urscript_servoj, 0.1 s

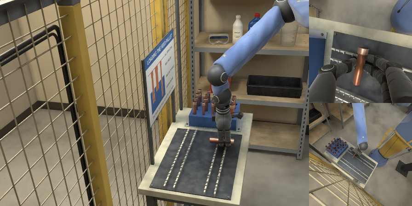R joints 93 37 -121 106 -72 -12 43, 699 -285 43, 3 -21 -98, -43 88 -21, 20, tips 0 -21 176, 15 23 178, -15 19 178. Torso joints 837. Base. Camera 140 1022 976, 52 -72 -46, -83 -55 -7
servoj([1.6252, 0.6488, -2.1092, 1.8550, -1.2616, -0.2115, 0.7552])
rq_move(222)
set_thumb([0.000, -0.021, 0.176])
set_index([0.015, 0.023, 0.178])
set_middle([-0.015, 0.019, 0.178])
set_torso([0.837])
set_base([0.000, 0.000, 0.0000])

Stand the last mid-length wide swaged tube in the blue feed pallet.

servoj([1.6542, 0.6637, -2.0891, 1.8895, -1.2869, -0.1959, 0.7804])
rq_move(247)
set_thumb([0.000, -0.003, 0.169])
set_index([0.015, 0.007, 0.173])
set_middle([-0.015, 0.004, 0.172])
set_base([0.000, 0.000, 0.0003])
